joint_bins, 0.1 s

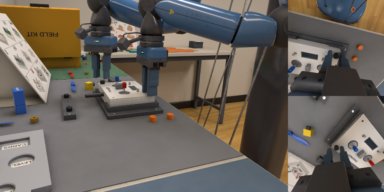R joints -15 10 95 0 -105 137, 483 -109 79, 1 0 -100, -84 54 -1, 25. L joints -33 -3 107 0 -104 -139, 359 35 60, 0 0 -100, -14 99 0, 25. Torso joints 765. Base. Camera 543 634 238, -26 -92 -30, -96 26 3

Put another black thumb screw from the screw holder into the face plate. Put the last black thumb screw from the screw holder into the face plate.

128 131 126 128 126 104 67 128 128 128 128 128 128 67 128 128 128 128
